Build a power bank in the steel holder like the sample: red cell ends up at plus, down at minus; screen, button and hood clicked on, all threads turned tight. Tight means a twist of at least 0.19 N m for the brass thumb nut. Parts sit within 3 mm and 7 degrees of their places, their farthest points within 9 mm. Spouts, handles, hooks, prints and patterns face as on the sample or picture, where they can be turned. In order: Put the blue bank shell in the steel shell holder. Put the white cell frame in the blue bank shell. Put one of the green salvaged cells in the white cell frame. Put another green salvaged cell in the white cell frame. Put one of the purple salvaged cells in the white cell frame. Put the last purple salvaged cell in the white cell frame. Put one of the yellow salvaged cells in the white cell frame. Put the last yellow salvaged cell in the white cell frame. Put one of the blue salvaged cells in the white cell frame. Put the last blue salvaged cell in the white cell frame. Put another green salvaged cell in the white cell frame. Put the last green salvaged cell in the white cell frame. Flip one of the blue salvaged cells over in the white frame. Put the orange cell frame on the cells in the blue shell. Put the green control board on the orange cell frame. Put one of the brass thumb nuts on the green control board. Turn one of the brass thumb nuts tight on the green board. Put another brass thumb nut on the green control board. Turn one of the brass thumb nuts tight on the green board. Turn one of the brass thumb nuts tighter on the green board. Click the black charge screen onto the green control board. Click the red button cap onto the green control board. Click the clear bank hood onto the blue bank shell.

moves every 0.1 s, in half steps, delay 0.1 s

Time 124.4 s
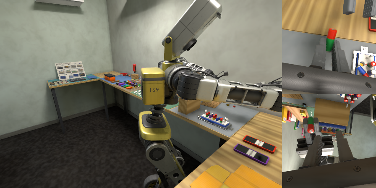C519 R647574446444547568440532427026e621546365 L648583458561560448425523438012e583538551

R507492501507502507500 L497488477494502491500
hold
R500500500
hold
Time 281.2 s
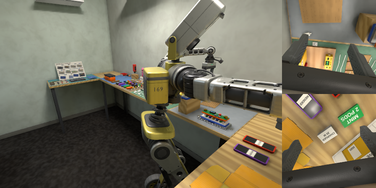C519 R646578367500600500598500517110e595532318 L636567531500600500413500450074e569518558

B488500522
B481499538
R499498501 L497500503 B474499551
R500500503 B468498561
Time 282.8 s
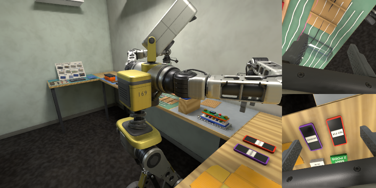C519 R634578410500600500582500558110e608532343 L555568554500600500443500418074e483518550

hold
hold
L496506504500494500500
L490514510500486500500
L483524520500476500500
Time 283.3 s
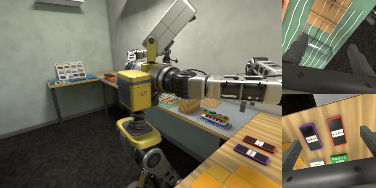C519 R634578410500600500582500558110e608532343 L555568554500600500444500417074e483518550

L477530525500466500500
L476534527500462500500
L476534527500464500500
L474536528500464500500
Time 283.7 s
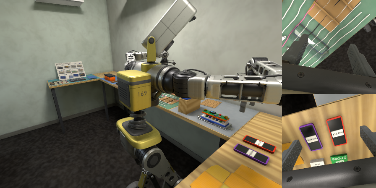C519 R633578410500600500582500558110e608532343 L550574559500600500465500406074e479521551

L474536528500462500500
L474534528500462500500
L474534528500462500500
L474536528500462500500
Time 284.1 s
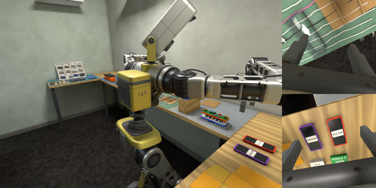C519 R633578410500600500582500558110e608532343 L545582565500600500493500400074e474525551

L476536527500464500500
L474534528500464500500
L474534528500462500500
L474536525500462500500
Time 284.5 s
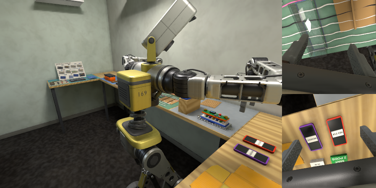C519 R633578410500600500582500558110e608532343 L539590572500600500521500402074e471528550

L476534527500464500500
L476534527501464501500e492502497
L476536527501466501500
L483536520501474499500
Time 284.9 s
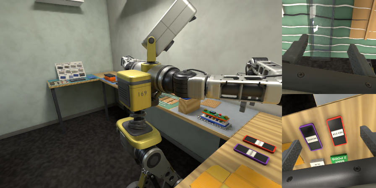C519 R633578410500600500582500558110e608532343 L534598578500600500548500412074e469530550

L489534511500484500500
L496520504
hold
hold
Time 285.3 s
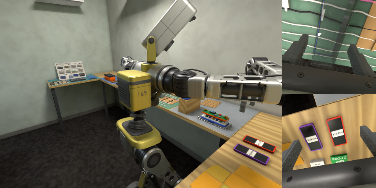C519 R633578410500600500582500558110e608532343 L531604581500600500560500420074e469531550

hold
hold
hold
L501500501
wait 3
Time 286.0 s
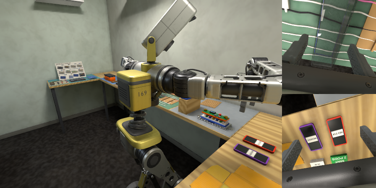C519 R634578410500600500582500558110e608532343 L532604581500600500559500419074e469531550

L501516499
L501530499
L500536500
L500534500
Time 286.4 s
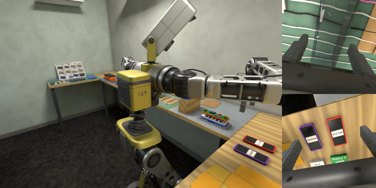C519 R634578410500600500582500558110e608532343 L532609581500600500559500419074e470532550

L501530499
L500524500
L500514500
hold
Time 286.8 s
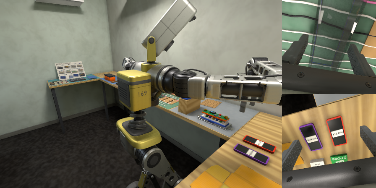C519 R634578410500600500582500558110e608532343 L532615581500600500559500419074e472533551

hold
L500498500501500499495
hold
L500500500500500500495
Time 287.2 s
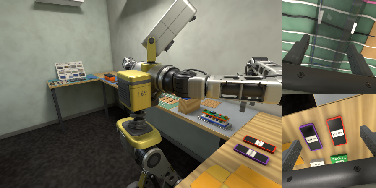C519 R634578410500600500582500558110e608532343 L532615581500600500559500419069e472533551

hold
L500500500500500500495
hold
L500500500500500500495
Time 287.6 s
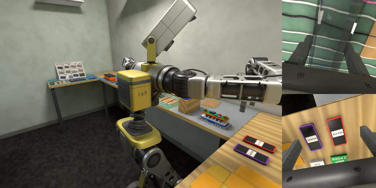C519 R633578410500600500582500558110e608532343 L532615581500600500559500419059e472533551

hold
L499500501500500500495
hold
L500498500
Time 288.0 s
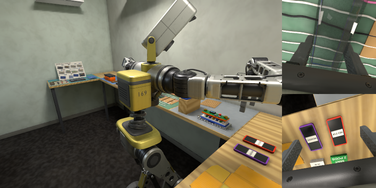C519 R634578410500600500582500558110e608532343 L532615581500600500559500419056e471533551

L500480500
L501458499
L503426497
L506402494500502500500
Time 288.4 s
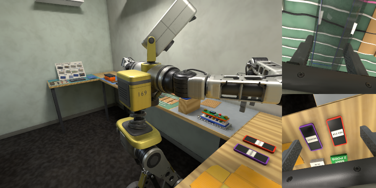C519 R633578410500600500582500558110e608532343 L532608581500600500559500419056e470533550

L509392486500506500500
L514392477499508501500
L521394470499510501500
L528400461500514500500
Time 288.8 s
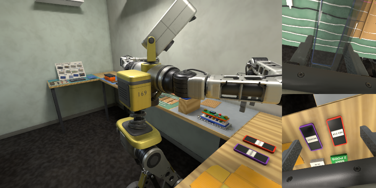C519 R633578410500600500582500558110e608532343 L534585577500600500556500417056e467530549

L536408451500518500500
L541418442499520501500
L550430431499524501500
L554442424500528500500e542460500
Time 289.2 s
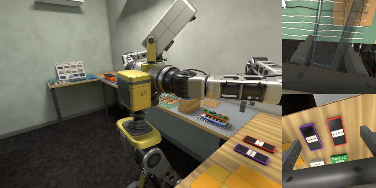C519 R633578410500600500582500558110e608532343 L542565565500600500543500410056e472524550

L557454418500530500500
L560464415500530500500
L563476413499532499500
L566484410499532499500
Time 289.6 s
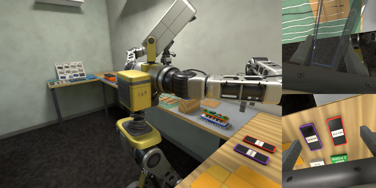C519 R633578410500600500582500558110e608532343 L555556547500600501521501402056e483516550

L564492408500532500500e571470489
L564498408500532500500e574470483
L564500408499532499500e575474479
L564500411499532499500
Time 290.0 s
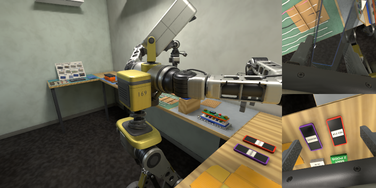C519 R633578410500600500582500558110e608532343 L569554526500600501497501400056e498510547

L564498411499532499500
L564500408500532500500
L564500408500534500500
L564500408499534499500
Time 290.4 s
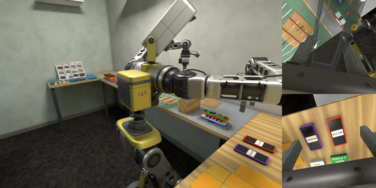C519 R633578410500600500582500558110e608532343 L583554506500600501472500404056e516506540

L564500411499532499500e578490442
L564500411500532500500
L564502408500532500500
L564510408499532499500
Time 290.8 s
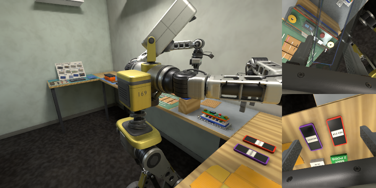C519 R633578410500600500582500558110e608532343 L597554486499600500449500414056e534504527

L563524413500530497500
L560534418500530497500
L554552424500528500500
L550568431500524500500
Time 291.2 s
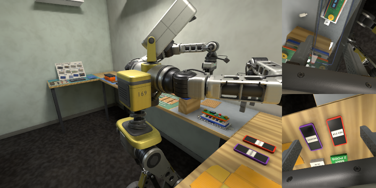C519 R633578410500600500582500558110e608532343 L610560466500600500430500429056e549508510

L541584445500520497500
L533596459500516497500
L521604473500510500500
L513602485500506500500
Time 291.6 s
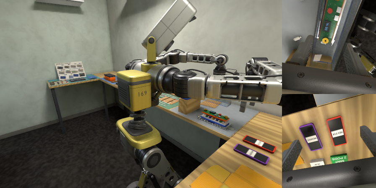C519 R633578410500600500582500558110e608532343 L618580455500600500421500439056e558519497

L507580493
L503554497
L500526500
hold
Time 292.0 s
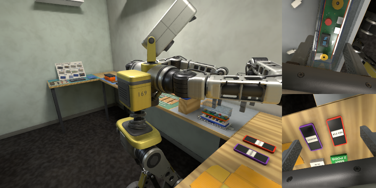C519 R633578410500600500582500558110e608532343 L619595453500600500419500441056e560529494

L499500501
hold
L500500500
L500506500
L499514499499500499500
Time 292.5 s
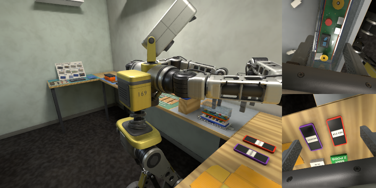C519 R633578410500600500582500558110e608532343 L619596453500600500420500441056e560530494

L499516499
L500512500
L500506500
hold
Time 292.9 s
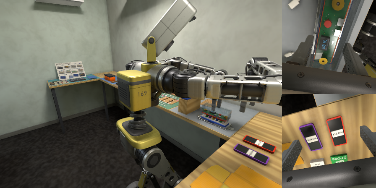C519 R633578410500600500582500558110e608532343 L619599453501600500419500441056e560531494

hold
L500510500
L500522500
L500530500
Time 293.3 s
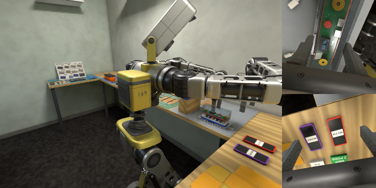C519 R633578410500600500582500558110e608532343 L619600453501600500420500441056e560532494

L500530500
L500524500
L500516500
hold
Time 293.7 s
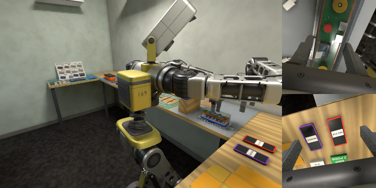C519 R633578410500600500582500558110e608532343 L619606453501600499419500441056e561535494

hold
hold
hold
L500506500500500500490
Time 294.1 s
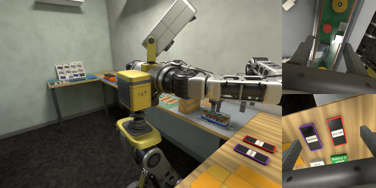C519 R633578410500600500582500558110e608532343 L619607453500600500419500441056e561536493

L500514500
L500520500
L500528500
L500534500
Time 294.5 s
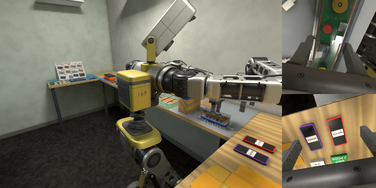C519 R633577410500600500582500558110e608532343 L619607453500600500419500441055e561536493

L500540500
hold
hold
L499534501
L499526501
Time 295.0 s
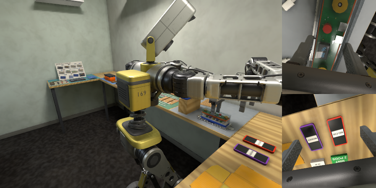C519 R633578410500600500582500558110e608532343 L619607453500600500420500441055e561537492

L500516500
L500506500
L500498500
L500492500
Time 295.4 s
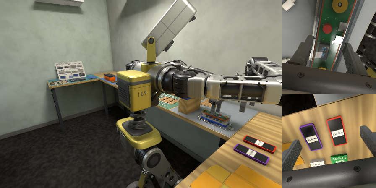C519 R633578410500600500582500558110e608532343 L619607453500600500419500441055e561536493

L500490500
hold
hold
L500496500
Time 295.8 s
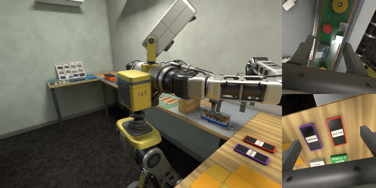C519 R634578410500600500582500558110e608532343 L619606453500600500419500441055e561536493

hold
L500502500
L500506500500500500510
hold
hold
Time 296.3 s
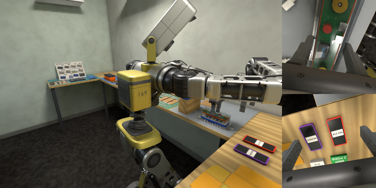C519 R634578410500600500582500558110e608532343 L619607453500600500420500441066e561536493

hold
hold
L500490500
L500474500
L499450501
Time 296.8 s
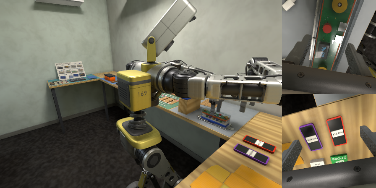C519 R633578410500600500582500558110e608532343 L619606453500600500419500441065e561535493

L497430500
L500420500
L500424500
L500444500e494462497
